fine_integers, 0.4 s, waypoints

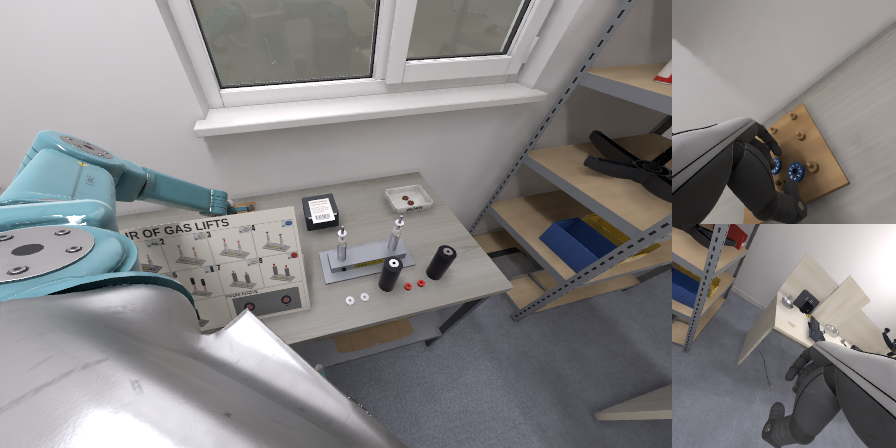R 504 -379 281, 0 0 -100, 41 -91 0, 22, tips 16 21 106, 17 72 108, 6 44 74. L 355 666 27, 0 0 -100, -47 -88 0, 25, tips 16 -19 106, 16 -75 107, 6 -43 74. Base. Head 36 48. Camera 123 46 638, 54 39 -74, 59 -81 0
50351,-37899,28050,30721,6563,12,2204,1626,2095,10629,1685,7242,10777,641,4355,7418,35462,66568,2725,-30444,7677,60,2470,1627,-1932,10639,1645,-7461,10731,629,-4343,7448,0,0,0,6267,8365

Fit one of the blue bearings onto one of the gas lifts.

50350,-37892,28051,30721,6563,11,2208,1620,2090,10628,1688,7249,10772,643,4357,7431,35577,66588,854,-30445,7684,64,1738,1695,-2429,10641,1719,-6542,10730,630,-4339,7454,9,4,-3,6257,8357
